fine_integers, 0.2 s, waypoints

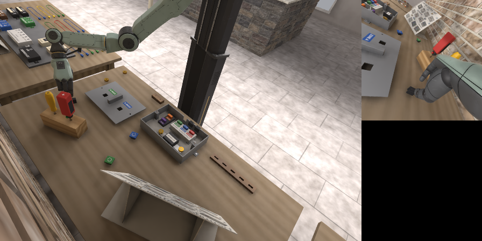R 664 -91 79, 2 8 -100, 16 98 8, 14, tips 20 33 148, 20 79 150, 8 53 89, -13 48 79. Base. Camera 728 876 835, -47 -53 -71, -84 51 17
66410,-9110,7949,2539,31200,1212,1402,1959,3293,14847,2044,7943,15038,837,5267,8931,-1345,4847,7932,0,0,0

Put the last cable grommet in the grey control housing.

66422,-9138,7185,2541,31190,1209,1335,2001,3334,14846,2095,8002,15040,834,5273,8947,-1344,4805,7857,0,-2,-1
